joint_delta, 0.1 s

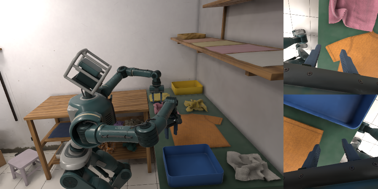R joints 99 31 -92 91 -82 93 -58, 485 -120 112, -1 0 -100, -88 -48 1, 56. L joints 125 50 -119 94 111 -88 -63, 478 285 164, 0 1 -100, 98 -20 0, 50. Torso joints 264. Base. Camera 266 -994 723, 7 93 -36, 99 -10 -7

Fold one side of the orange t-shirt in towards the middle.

R497485493469493494563494 L476479493515497543544497
